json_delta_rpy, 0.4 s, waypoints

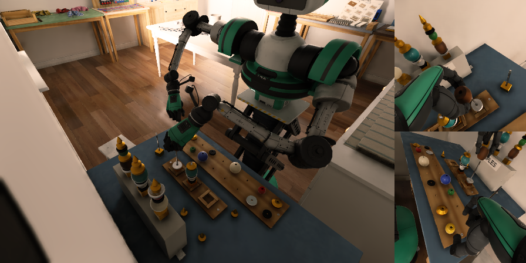R 314 -268 76, -15 21 -96, 72 69 4, 29, tips 16 16 107, 16 78 107, 6 43 74, -10 40 66, -21 39 60. L 500 -67 175, -4 -26 -96, -99 14 1, 34, tips 15 -19 124, 24 -68 125, 7 -67 126, -10 -43 56, -22 -42 51. Base. Camera 797 381 702, -50 -56 -66, -75 66 1

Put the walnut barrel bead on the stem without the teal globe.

{"right": {"position": {"x": 0.0, "y": 0.1, "z": 0.0}, "grip": 0.30, "thumb": {"thumb_x": -0.1, "thumb_y": -0.2, "thumb_z": -0.1}, "index": {"index_x": 0.0, "index_y": 0.1, "index_z": 0.0}, "middle": {"middle_x": 0.0, "middle_y": 0.0, "middle_z": 0.1}, "ring": {"ring_x": -0.1, "ring_y": -0.2, "ring_z": -0.4}, "little": {"little_x": -0.1, "little_y": 0.0, "little_z": 0.2}}, "left": {"position": {"x": -0.4, "y": -10.3, "z": -7.3}, "rotation": {"roll": 0.0, "pitch": -0.1, "yaw": 0.0}, "grip": 0.20, "thumb": {"thumb_x": 1.0, "thumb_y": -15.5, "thumb_z": -3.0}, "index": {"index_x": -1.2, "index_y": 7.8, "index_z": -1.9}, "middle": {"middle_x": -0.2, "middle_y": 7.3, "middle_z": -2.4}, "ring": {"ring_x": -0.1, "ring_y": 0.5, "ring_z": 0.3}, "little": {"little_x": 0.6, "little_y": 0.7, "little_z": 0.2}}, "base": {"forward": 0.1, "left": 0.0, "turn_left": 0.0}}
